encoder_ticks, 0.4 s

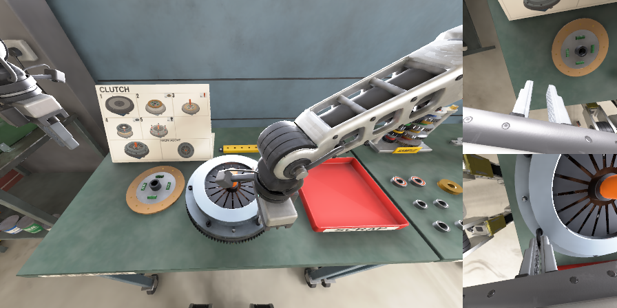R joints 115 24 -117 134 -84 63 6, 271 -72 138, 0 0 -100, 99 13 0, 5. L joints 83 73 -68 94 -90 106 1, 419 419 232, -1 -1 -100, -34 -94 1, 24. Torso joints 463. Base. Head 0 45. Camera 121 0 489, 71 0 -71, 0 -100 0
3356,2321,714,3568,1094,2764,2111,5,2996,2878,1277,3123,1021,3256,2063,24,463,0,0,2048,2049,2560

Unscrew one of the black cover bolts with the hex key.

3351,2323,715,3561,1093,2766,2070,0,2996,2877,1277,3122,1021,3257,2062,24,463,0,0,2048,2049,2560
